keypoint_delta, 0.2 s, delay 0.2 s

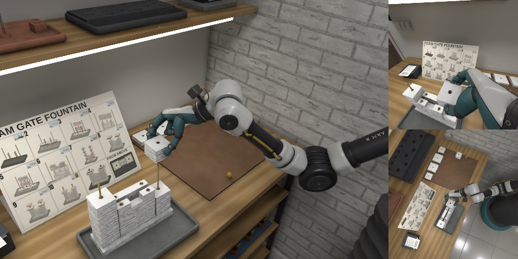R -63 505 664, -44 80 -40, -69 -1 72, 49, tips 14 13 124, 23 77 126, 6 77 125, -10 43 56, -22 42 51. Base. Camera 1575, 3 56 83, 100 -6 0

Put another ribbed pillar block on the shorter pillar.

R500526500490499511511499490t501521496i499489498m500489497r500500500l500500500 B500500500
